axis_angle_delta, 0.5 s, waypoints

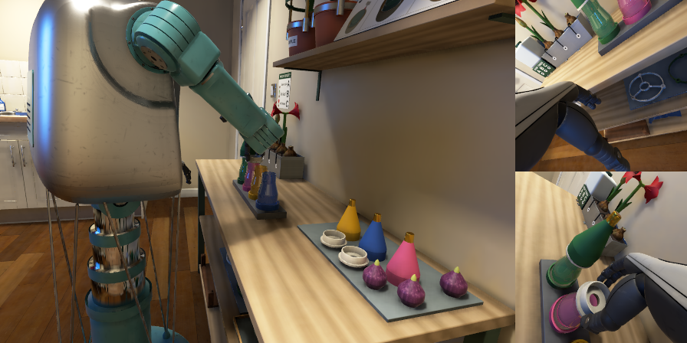R 523 62 155, 0 0 -100, 95 33 0, 62, tips 14 8 124, 22 85 125, 4 85 125. L 311 302 17, 0 0 -100, -100 0 0, 96, tips 15 12 123, 21 -106 124, 4 -106 125. Base. Camera -186 -795 368, 63 74 -24, 77 -64 5

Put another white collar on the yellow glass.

right position: -0.9 -3.7 3.0; rotation: 0.00 -0.02 -1.00 4.2; gripper: 6.7; thumb: 0.1 -0.2 0.0; index: 0.0 0.2 0.0; middle: 0.0 0.2 0.0
